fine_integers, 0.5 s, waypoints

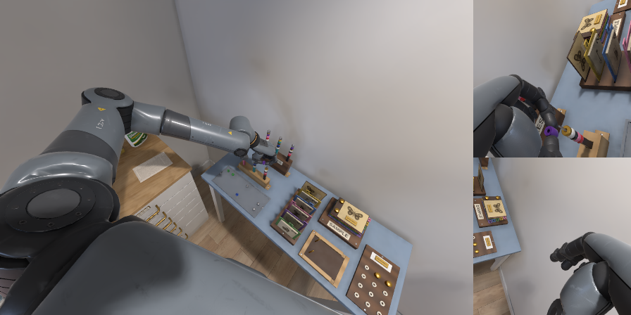R 253 -681 1362, -25 -12 -96, 93 24 -28, 96, tips 17 -13 122, 29 106 123, 6 107 125, -18 107 121. L 544 72 975, 1 1 -100, -47 89 0, 0, tips 17 -33 107, 25 -56 108, 6 -44 66, -13 -41 59. Base. Head 22 53. Camera 119 28 1559, 56 22 -80, 37 -93 0
25299,-68097,136177,-18254,-23640,3794,9600,1685,-1273,12193,2906,10599,12348,560,10702,12460,-1797,10682,12107,54376,7238,97526,-7513,30418,50,16,1736,-3346,10695,2481,-5644,10841,560,-4380,6567,-1337,-4128,5851,0,0,0,3814,9226

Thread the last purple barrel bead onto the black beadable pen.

25334,-68128,136155,-18248,-23634,3788,9600,1682,-1267,12195,2905,10594,12350,560,10697,12462,-1797,10676,12109,55300,5761,98413,-7865,30340,43,0,1836,-3655,10590,2484,-5327,10685,560,-4381,6556,-1324,-4132,5842,5,1,-3,3801,9225
